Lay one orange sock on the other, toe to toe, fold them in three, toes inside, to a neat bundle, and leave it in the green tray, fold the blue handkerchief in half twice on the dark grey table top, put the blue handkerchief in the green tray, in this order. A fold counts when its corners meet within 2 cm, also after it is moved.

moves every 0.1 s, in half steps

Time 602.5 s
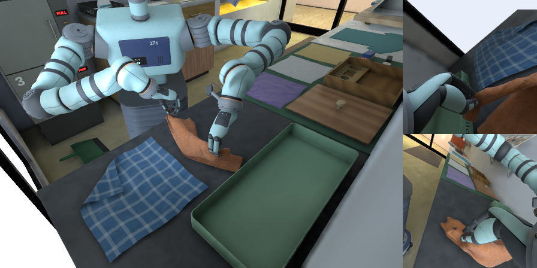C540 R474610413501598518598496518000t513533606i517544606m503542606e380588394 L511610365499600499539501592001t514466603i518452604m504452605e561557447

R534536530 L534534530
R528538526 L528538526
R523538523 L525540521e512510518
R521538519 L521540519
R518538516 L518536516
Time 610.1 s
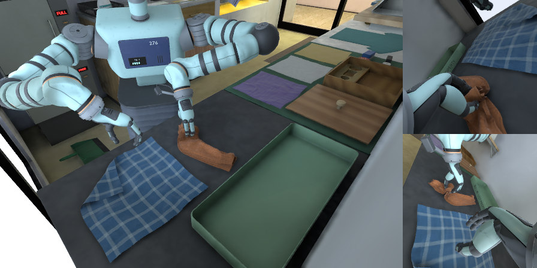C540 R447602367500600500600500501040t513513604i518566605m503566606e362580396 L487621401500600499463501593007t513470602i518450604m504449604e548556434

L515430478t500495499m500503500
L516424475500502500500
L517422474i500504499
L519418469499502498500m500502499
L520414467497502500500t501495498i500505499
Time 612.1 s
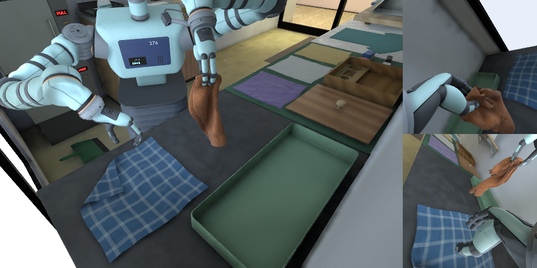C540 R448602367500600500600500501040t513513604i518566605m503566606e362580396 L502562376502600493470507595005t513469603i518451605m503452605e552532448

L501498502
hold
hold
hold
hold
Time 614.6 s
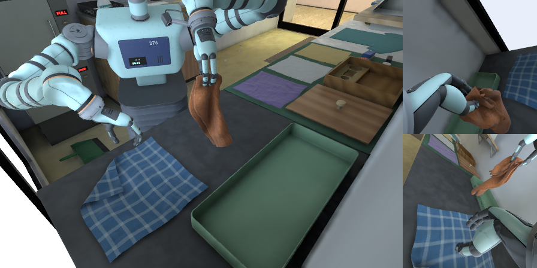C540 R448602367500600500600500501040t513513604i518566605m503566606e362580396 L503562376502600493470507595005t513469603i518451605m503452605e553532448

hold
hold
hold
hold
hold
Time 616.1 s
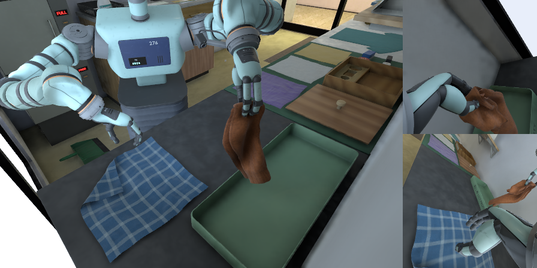C540 R447602367500600500600500501040t513513604i518566605m503566606e362580396 L523562342505597476479524595005t514469603i518451605m503452605e550543440

L521554465479504496500e512544496
L510562484479502496500
L507570492482500496500t500493498
L506566485486500498500
L506564475490500497500
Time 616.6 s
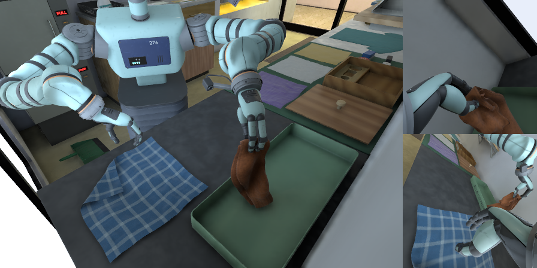C540 R448602367500600500600500501040t513513604i518566605m503566606e362580396 L526581336508592462481539590005t514469603i518451605m503452605e554554440

L507558464
L510552454497500500500
L510548451498504501500
L508546453500506500500
L508544453499508498500
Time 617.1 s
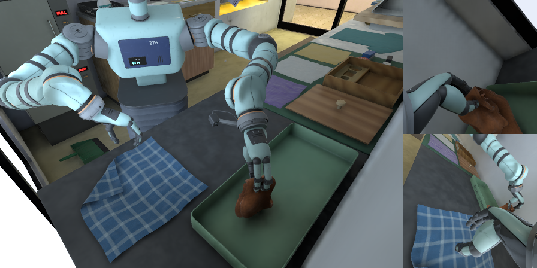C540 R448602367500600500600500501040t513513604i518566605m503566606e362580396 L529596322507592461484540590004t514469603i518451605m503452605e547563433

L511538459497512500500
L511530481498520501500
L512522508500528500500
L514512530499532498500e529504520
L512504544498532501500e539502530
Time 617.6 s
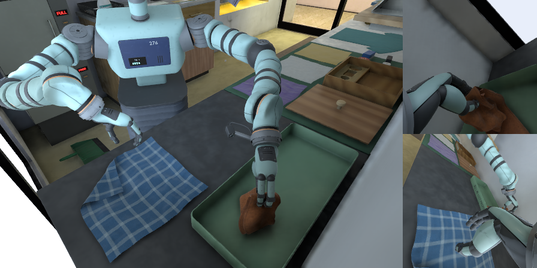C540 R448602367500600500600500501040t513513604i518566605m503566606e362580396 L532604322498591460506541591004t514469603i518451605m503452605e547567433

L513510551498530501500
L513518551500528500500
L511528550501522502500
L510536545501516502500
L510540538502510499500
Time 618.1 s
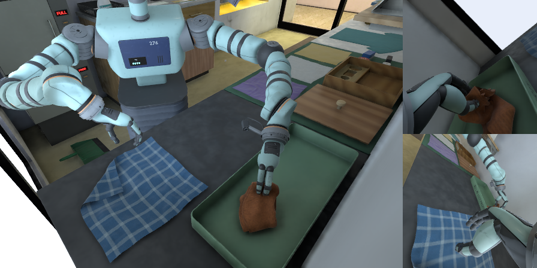C540 R448602367500600500600500501040t513513604i518566605m503566606e362580396 L536612334489591461524541588004t514469604i518451605m503452605e558572443

L506540531503506500500
L501538524504504499500
L501536517506502498500
L500520510
hold
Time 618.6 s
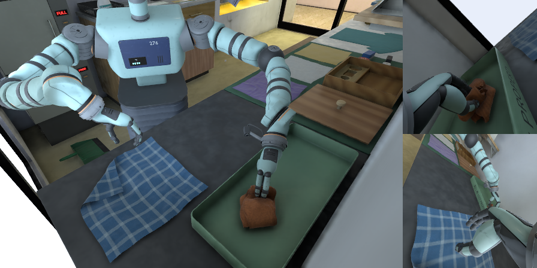C540 R448602367500600500600500501040t513513604i518566605m503566606e362580396 L537621338489593464527538589004t514469604i518451605m503452605e560577446

hold
L498496504
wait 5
L494498505500494500500
L488498507500488500500
L486498508500486500500e498476494
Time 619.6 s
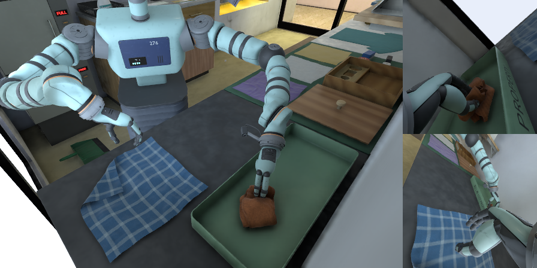C540 R448602367500600500600500501040t513513604i518566605m503566606e362580396 L536621339491593464523537590004t514469604i518451605m503452605e560575446

L488498507500488500500e496482495
L491496507500492500500e496494495
hold
hold
hold
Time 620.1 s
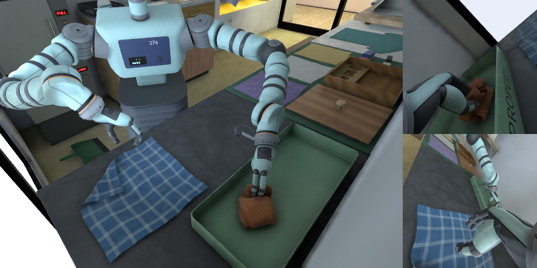C540 R448602367500600500600500501040t513513604i518566605m503566606e362580396 L535621339493593463517537591004t514469604i518451605m503452605e560572446

L497496502
hold
L495496504
L495496504
hold
L497496502
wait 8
Lt499495499i500504499m500500499
L497494502t499505500i500495500m500493500
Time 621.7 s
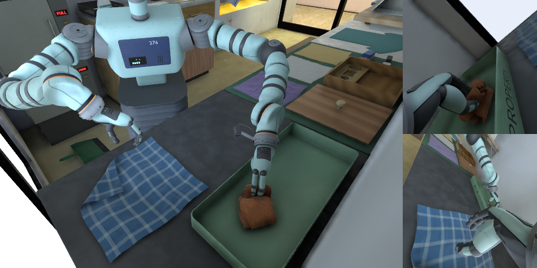C540 R448602367500600500600500501040t513513604i518566605m503566606e362580396 L534621339493593463517537591005t514469604i518451605m503452604e560572446

L497492502t499515501i500486501m500485501
L498488504t499517501i500485501m500485501
L498472507502504499500t499514500i500488500m500489500
L499452508506508498500t500507500i500495500m500495500
L500434510509508498500t500503500
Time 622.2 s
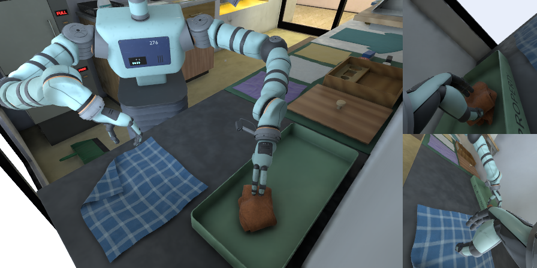C540 R448602367500600500600500501040t513513604i518566605m503566606e362580396 L535615340493594465520535591038t513486604i518435605m503435605e561568447

R498498501t500504500i500497500m500497500 L495428509510512497500t500498500i500503500m500502500
R495502494500504500500t500506500i500491500m500491500 L471432508512518493500
R493506485500508500500i500495500m500494500 L444444506513522490500
R490510477499510498500t500504500i500494500m500494500 L420468502510524490500
R486512473499510498500t500504500i500496500m500496500 L402490499508524488500e460490455
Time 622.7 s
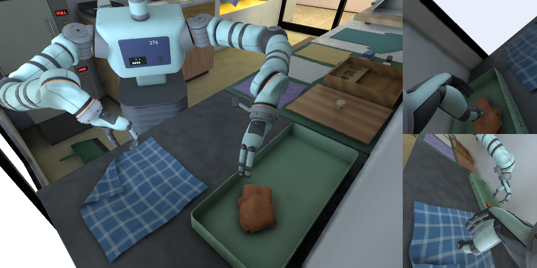C540 R447604364500600500600500496028t513518604i518559606m503559606e362581397 L524601341494597476538524589034t513485604i518438605m503437605e557561443

R485512471500512500500 L398500497507524487500e453492453
R486512473500512500500t500504500 L398502497504524486500
R489512473497512500500t500502499i500497499m500498499 L396500498506524488500
R489514473497512500500t500506499i500495499m500497499 L398502500506524488500
R488512472500512500500t499500500i500499500m500499500 L398502500506524488500
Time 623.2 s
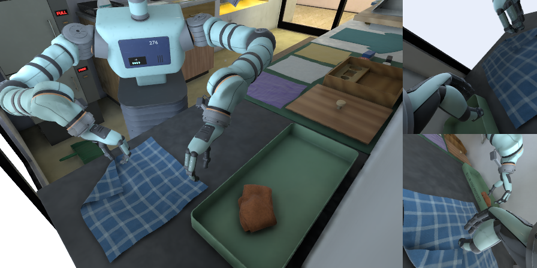C540 R443608356501600500599499485018t513523604i518553605m503555605e361583397 L496602340502599483560512579034t513485604i518438605m503437605e544559430

R488514472500512500500t500503500i500498500m500499500 L399504495506522488500
R486522470499512498500t500499501i500503501m500501501 L403516490504520489500
R486528470499514498500m500501500 L415528486504518492500e415518460
R490528475498512501500i500502500 L438534483503510495500
R494526482498508501500 L462532484500504497500
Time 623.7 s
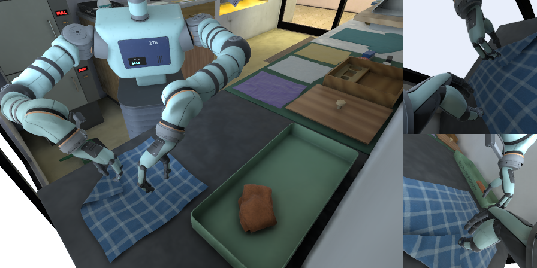C540 R440615348501600500597499474018t513524605i518555606m503555605e362586398 L473607337508599487573503568034t513485604i518438605m503437605e523562420

R497514492 L484518492
hold
hold
hold
hold
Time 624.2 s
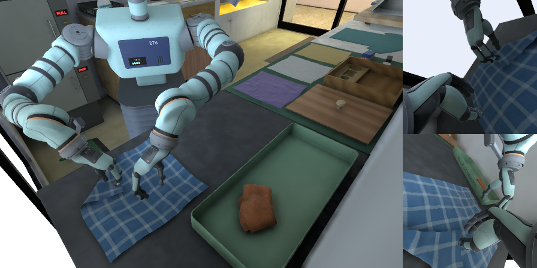C540 R439618346501600499596499472019t513524605i518555605m503555605e362587398 L470611335509599487573503568034t513485604i518438605m503437605e520564419

hold
L502498503
L505498503
hold
hold
hold
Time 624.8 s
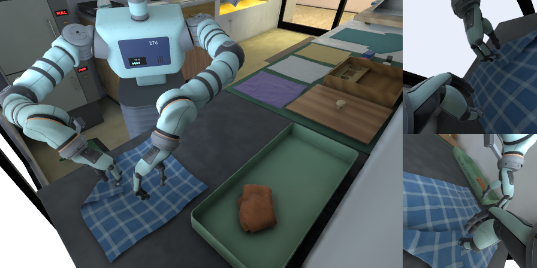C540 R439618346501600499596499472019t513524605i518555605m503555605e362587398 L470611335509599487573503568034t513485604i518438605m503437605e521564419

R495516507
R491538507
R492542506
R497536505
R498520504
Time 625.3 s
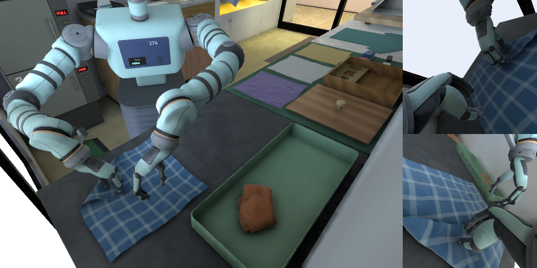C540 R438627346501600500596499472019t513524605i518555605m503555605e360592400 L470612334509599487573503568034t513485604i518438605m503437605e521564419

hold
hold
hold
Rt500503500i500498500m500497500
Rt500505500i500495500m500495500
Rt500505500m500495500
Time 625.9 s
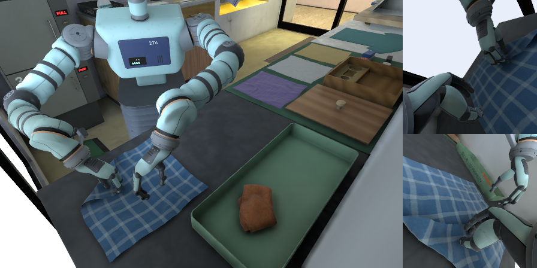C540 R437627346501600499596499472013t513526605i518552605m503552605e360592400 L470611335509599487573503568034t513485604i518438605m503437605e520564419

Rt500505500i500495500m500495500
Rt500505500i500495500m500495500
Rt500505500i500495500m500495500
Rt500506500i500494500m500495500
Rt500506500i500494500m500494500
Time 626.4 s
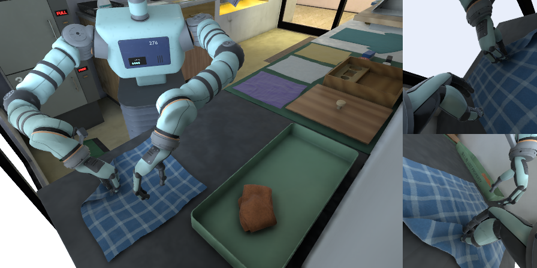C540 R437627346501600499596499472001t512532605i518545606m503545606e360592400 L470611335509599487573503568034t513485604i518438605m503437605e520564419

Rt500507500i500494499m500494500
Rt500509499i500494498m500494499
Rt501508497i499496498m500497498
Rt501514496i499493497m501494497
Rt501517495i498491497m501493497
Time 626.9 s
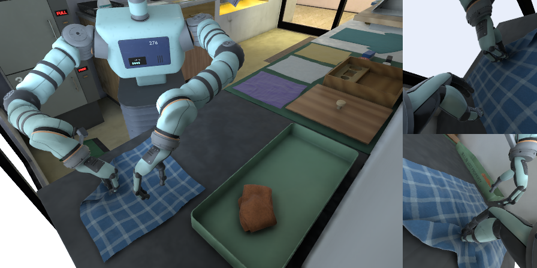C540 R437627346501600499596499472000t512533606i519542605m503543606e360592400 L470611335509599487573503568034t513485604i518438605m503437605e520564419

hold
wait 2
Ri499491496
R500500503
R495484504500502500500
R487466506
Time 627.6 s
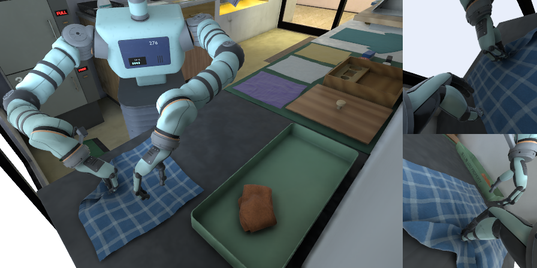C540 R437626347501600499596499471000t512534606i517542605m503541606e360591400 L471612334509599487573503568034t513485604i518438605m503437605e520564419

R476458509495504504500t502516495
R466460512492508509500
R460466514490512510500
R462474513490512510500
R475486507
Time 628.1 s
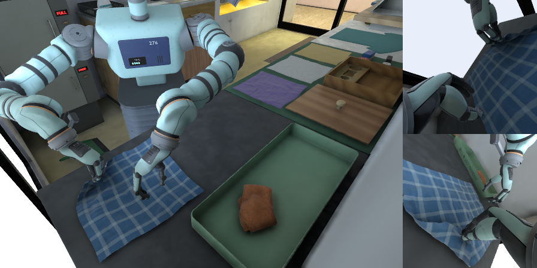C540 R428617349494599492593503463000t512535606i517543606m503541606e351585402 L470611335509599487573503568034t513485604i518438605m503437605e521564419

R492494503498502501500
hold
hold
R485500507497504502500
R468504508492510503500
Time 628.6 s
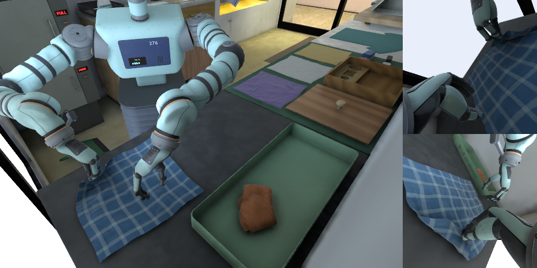C540 R425617349492599491592503461000t512535606i517543606m503541606e348584403 L471612334509599487573503568034t513485604i518438605m503437605e520564419

R459506509490514503500
R457506511490514503500
R459510509490514503500
R462514510488512504500
R469516509490510503500
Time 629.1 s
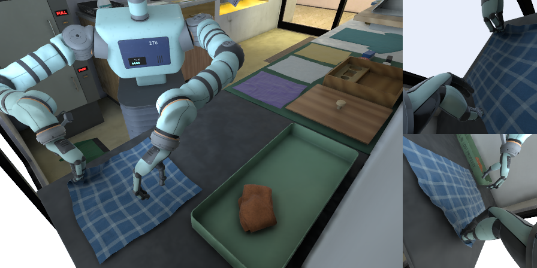C540 R413620351488598482586501450000t512535606i517543606m503540606e338584411 L470611335509599487573503568034t513485604i518438605m503437605e520564419

R475516507491508502500
R485510507494506502500t501507498i500497499m500502499
R494502505t500492500i501510501m500514500
R497500502t501485499i500514500m500520501
R497500502t501481499i500517500m500514500
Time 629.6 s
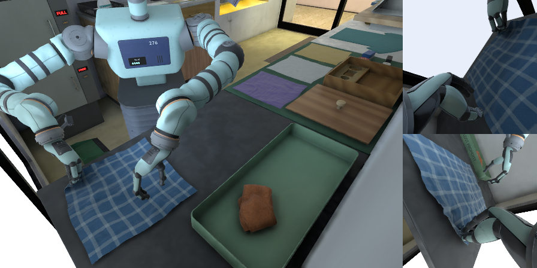C540 R409623351486597478584500446008t512530606i518550606m503552606e335585414 L470611335509599487573503568034t513485604i518438605m503437605e520564419

R495498504t500486499i500513499m500511499
R491498505m500506499e498508504
R485498507498502501500
R479496509498504501500
R477490510498504501500t500499500
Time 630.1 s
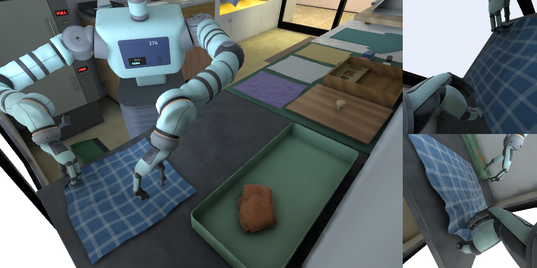C540 R405624352485596478583500445033t513517605i518562605m503563605e332585416 L470611334509599487573503568034t513485604i518438605m503437605e520564419

R484484512498500501500
R510472515502490499500
R535460515508480497500
R545460515509478495500
R538466513506482495500
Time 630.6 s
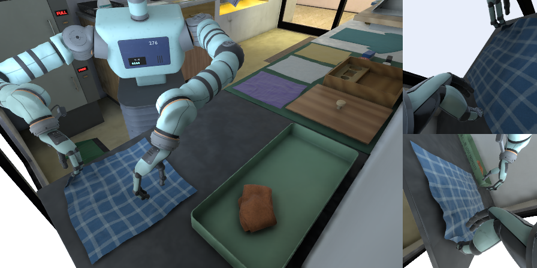C540 R409617356489597480589500454034t513516605i518563605m503563605e333581415 L470611335509599487573503568034t513485604i518438605m503437605e520564419

R522478508503490498500
R507490505
hold
hold
R516502488493506495500 L490510497
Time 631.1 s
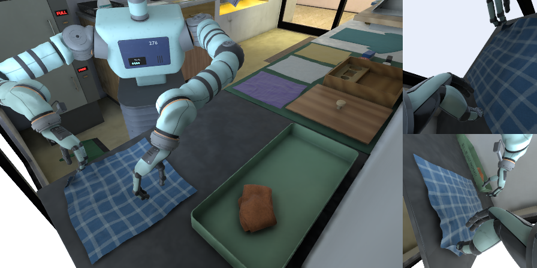C540 R412614357491598481591500458034t513516605i518563605m503563605e334580413 L470611335509599487573503568034t513485604i518438605m503437605e520564419

R529508472486512488500 L480522491500502500500
R534512463480516485500 L472532487
R537514460478518485500 L468536485498502501500
R537516463478516485500 L469538486497502500500
R534516468479514486500 L475538491499502498500
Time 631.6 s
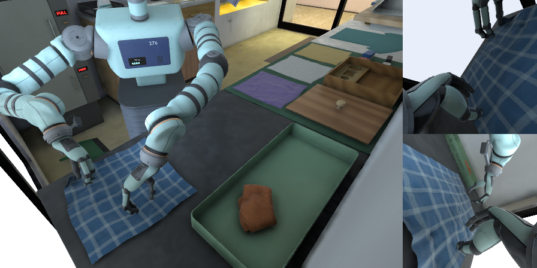C540 R421618346500594465583481448034t513516605i518563605m503563605e340591411 L463621330508599487575503566034t513485604i518438605m503437605e507571417

R521518478485510491500 L485534497500502500500
R511516488 L494530502
R506508498497502500500 L499516506
L502504506
hold
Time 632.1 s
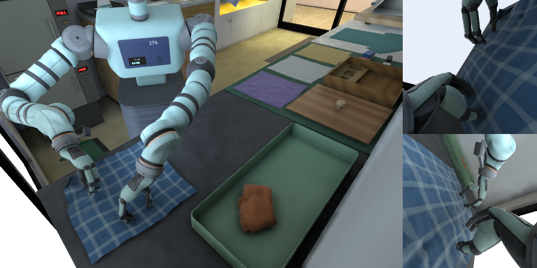C540 R425622343502591459579474445034t513516605i518563605m503563605e343597412 L460627329508599487575502566034t512485604i518438605m503437605e499575417

Lt501499500
hold
Li500499500
R503498500
R503496498
R502496499
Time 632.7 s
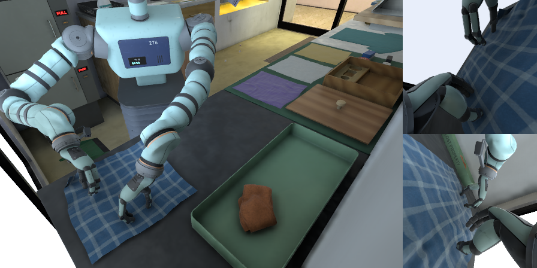C540 R425622342502591459579474445034t513516605i518563605m503563605e344597411 L460627329508599487575502566034t512485604i518438605m503437605e498575417

Lt501498500
hold
hold
R491508505 Lt502498501
R481518508
R475514510
